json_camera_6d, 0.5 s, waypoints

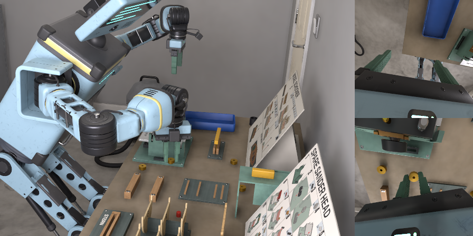R -20 129 1524, -4 93 37, 98 -3 19, 23. L -2 -210 1932, -4 92 38, -18 37 -91, 110. Base. Camera 752, 4 -92 -38
{"right": {"position": [-0.020, 0.129, 1.524], "rotation": [-0.189, -0.375, 0.907, 0.981, -0.032, 0.191], "gripper": 0.023}, "left": {"position": [-0.002, -0.210, 1.932], "rotation": [0.983, 0.106, -0.150, -0.178, 0.366, -0.913], "gripper": 0.110}, "base": [0.000, 0.000, 0.000]}

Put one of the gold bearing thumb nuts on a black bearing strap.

{"right": {"position": [-0.018, 0.066, 1.519], "rotation": [-0.753, -0.280, 0.596, 0.657, -0.255, 0.710], "gripper": 0.015}, "left": {"position": [-0.002, -0.210, 1.931], "rotation": [0.983, 0.108, -0.149, -0.179, 0.366, -0.913], "gripper": 0.110}, "base": [0.000, 0.000, 0.000]}
